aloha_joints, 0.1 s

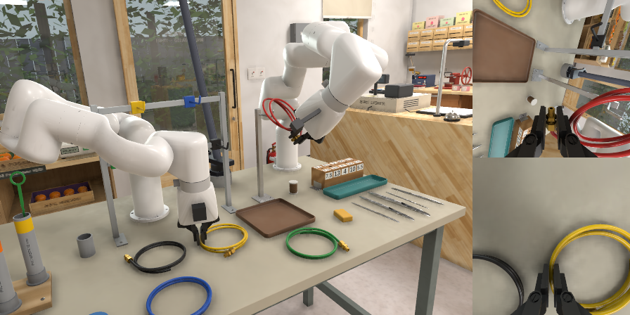R joints 80 -67 -90 155 -71 71 -104, 337 -312 30, -13 7 -99, 44 90 1, 6. L joints 29 36 1 67 25 116 -49, 414 -2 255, -73 -3 -68, -67 -12 73, 15. Camera 1022 -713 464, -76 59 -28, 63 78 -5
[0.515, 0.632, 0.014, 1.173, 0.443, 2.030, -0.857, 0.17, 1.397, -1.172, -1.563, 2.708, -1.233, 1.235, -1.809, 0.07]

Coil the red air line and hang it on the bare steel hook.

[0.533, 0.602, -0.010, 1.326, 0.514, 2.038, -0.886, 0.00, 1.408, -1.167, -1.563, 2.703, -1.228, 1.241, -1.805, 0.00]
